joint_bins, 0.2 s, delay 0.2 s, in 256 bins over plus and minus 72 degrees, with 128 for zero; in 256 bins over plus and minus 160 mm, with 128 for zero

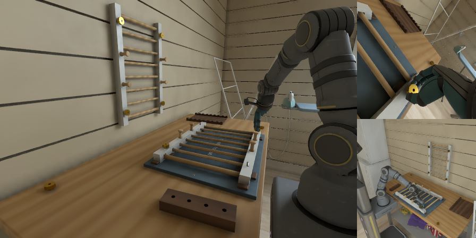R joints 38 15 -28 111 -4 28 21, 249 -407 64, -2 13 -99, 15 -98 -13, 19, tips 14 22 104, 20 53 105, 5 54 105. Torso joints 494. Base. Camera 216 474 309, 45 -86 -24, -89 -46 0

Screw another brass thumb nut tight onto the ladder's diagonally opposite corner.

117 131 119 126 121 135 155 12 128 128 128 128 128 128 128 128 128 128 128 128 128
